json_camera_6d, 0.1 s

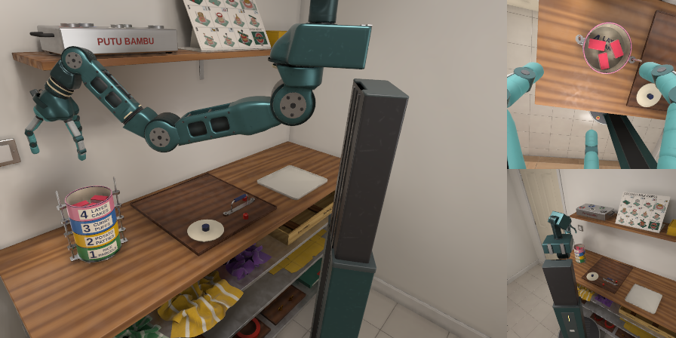R -522 -65 876, -13 82 55, 88 -16 45, 123, tips 0 -70 152, 61 35 153, -61 35 153. Base. Camera 760, 4 -91 -42
{"arm": {"position": [-0.522, -0.065, 0.876], "rotation": [-0.464, -0.546, 0.697, 0.876, -0.164, 0.454], "gripper": 0.123, "thumb": [0.000, -0.070, 0.152], "index": [0.061, 0.035, 0.153], "middle": [-0.061, 0.035, 0.153]}, "base": [0.000, 0.000, 0.000]}

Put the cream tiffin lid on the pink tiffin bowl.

{"arm": {"position": [-0.514, -0.060, 0.883], "rotation": [-0.464, -0.546, 0.698, 0.876, -0.164, 0.454], "gripper": 0.121, "thumb": [0.000, -0.067, 0.153], "index": [0.060, 0.034, 0.153], "middle": [-0.060, 0.034, 0.153]}, "base": [0.000, 0.000, 0.000]}
